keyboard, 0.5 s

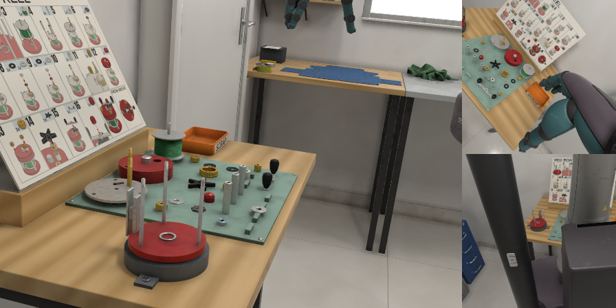R 180 51 1057, 0 100 0, -100 0 -8, 96, tips 15 -12 123, 21 106 124, 4 106 125, -13 107 122, -28 104 102. Base. Camera 339, 3 29 96, 100 -8 0

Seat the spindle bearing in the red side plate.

> s2 B 12 138 -0.2
